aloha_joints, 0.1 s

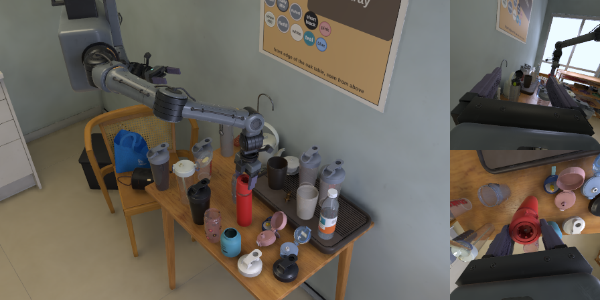R joints 90 56 -115 66 -69 17 -106, 503 -499 229, -7 11 -99, 46 -88 -13, 60. L joints 10 72 -88 131 50 23 -148, 312 147 354, 70 -70 18, -71 -71 0, 94. Torso joints 537. Base. Camera 171 -1763 1410, 16 77 -62, 98 -21 -2
[0.175, 1.263, -1.535, 2.288, 0.880, 0.399, -2.582, 1.00, 1.571, 0.982, -2.008, 1.152, -1.211, 0.297, -1.853, 0.64, 0.537, 0.000, 0.000, 0.000]

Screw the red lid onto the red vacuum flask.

[0.175, 1.263, -1.535, 2.287, 0.881, 0.399, -2.582, 1.00, 1.583, 1.023, -1.998, 1.282, -1.183, 0.155, -1.768, 0.54, 0.537, 0.000, 0.000, 0.000]
